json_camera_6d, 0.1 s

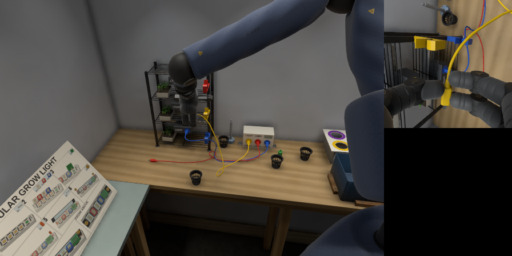R 2 -55 1039, 10 36 93, -11 93 -35, 5, tips 0 -16 158, 15 10 159, -15 13 160. Base. Camera 820, -5 -83 -55
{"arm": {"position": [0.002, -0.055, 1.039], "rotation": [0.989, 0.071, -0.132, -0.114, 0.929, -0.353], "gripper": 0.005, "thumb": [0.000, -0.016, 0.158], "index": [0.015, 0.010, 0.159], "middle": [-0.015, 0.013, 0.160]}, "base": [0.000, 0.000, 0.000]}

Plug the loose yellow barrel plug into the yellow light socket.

{"arm": {"position": [0.002, -0.055, 1.039], "rotation": [0.989, 0.070, -0.133, -0.114, 0.929, -0.353], "gripper": 0.000, "thumb": [0.000, -0.005, 0.152], "index": [0.015, 0.002, 0.155], "middle": [-0.015, 0.003, 0.155]}, "base": [0.000, 0.000, 0.000]}
